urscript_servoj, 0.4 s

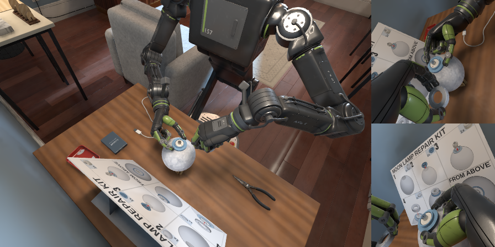R joints 21 18 -48 104 17 -23 89, 474 97 145, 10 96 -25, 99 -9 6, 27, tips 14 17 124, 14 74 125, 7 44 64, -10 42 57, -21 41 52. L joints 41 55 -37 120 72 -74 -3, 432 189 173, 3 2 -100, -61 79 0, 37, tips 15 -17 125, 23 -69 125, 6 -68 125, -9 -40 60, -20 -40 55. Torso joints 406. Base. Camera 737 298 699, -50 -33 -80, -60 80 5
servoj([0.3617, 0.3200, -0.8304, 1.8123, 0.2969, -0.4049, 1.5560]) # right
rq_move(182) # right
set_thumb([0.014, 0.017, 0.124]) # right
set_index([0.014, 0.074, 0.125]) # right
set_middle([0.007, 0.044, 0.064]) # right
set_ring([-0.010, 0.042, 0.057]) # right
set_little([-0.021, 0.041, 0.052]) # right
servoj([0.7231, 0.9615, -0.6414, 2.0978, 1.2589, -1.2862, -0.0594]) # left
rq_move(158) # left
set_thumb([0.015, -0.017, 0.125]) # left
set_index([0.023, -0.069, 0.125]) # left
set_middle([0.006, -0.068, 0.125]) # left
set_ring([-0.009, -0.040, 0.060]) # left
set_little([-0.020, -0.040, 0.055]) # left
set_torso([0.406])
set_base([0.000, 0.000, 0.0000])

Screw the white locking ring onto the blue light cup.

servoj([0.3606, 0.3193, -0.8303, 1.8144, 0.2957, -0.4075, 1.5560]) # right
rq_move(221) # right
set_thumb([0.016, 0.038, 0.120]) # right
set_index([0.017, 0.054, 0.121]) # right
set_middle([0.007, 0.044, 0.063]) # right
set_ring([-0.011, 0.043, 0.056]) # right
set_little([-0.021, 0.042, 0.051]) # right
servoj([0.9078, 0.7254, -0.7519, 1.9991, 1.2112, -1.4000, -0.1201]) # left
rq_move(197) # left
set_thumb([0.016, -0.038, 0.120]) # left
set_index([0.022, -0.058, 0.122]) # left
set_middle([0.006, -0.059, 0.122]) # left
set_ring([-0.010, -0.040, 0.058]) # left
set_little([-0.021, -0.040, 0.052]) # left
set_base([0.000, 0.000, 0.0001])
